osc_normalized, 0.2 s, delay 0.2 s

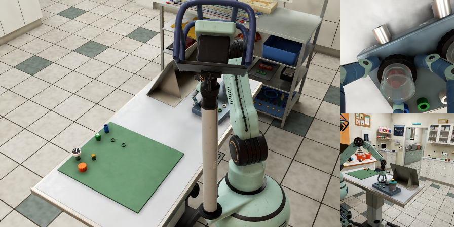R 474 -141 53, 0 0 -100, -51 -86 0, 58, tips 0 -37 146, 33 17 147, -31 20 146. Base. Camera -721 733 1225, 67 -37 -64, -49 -87 0

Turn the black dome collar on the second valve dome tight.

[0.000, 0.000, 0.110, 0.000, 0.000, 0.000, 0.49, 0.000, 0.061, 0.000, -0.053, -0.030, 0.000, 0.045, -0.032, 0.000, 0.000, 0.000, 0.000]
